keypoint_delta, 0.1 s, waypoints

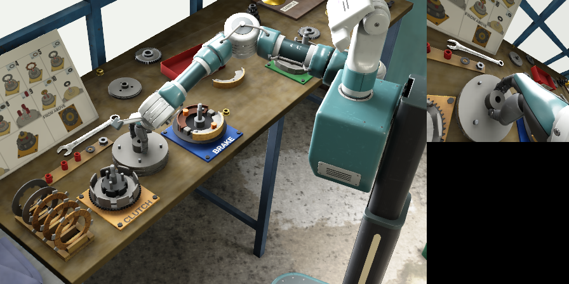R -171 1139 1256, 0 100 0, -42 0 91, 37, tips 16 20 124, 24 73 125, 5 71 125, -10 42 56, -22 42 51. Base. Camera 2044, 2 67 74, 100 -3 0

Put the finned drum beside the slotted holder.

R500500500495501513507501486t500501500i500500501m500499500r500500500l500500500 B500500500
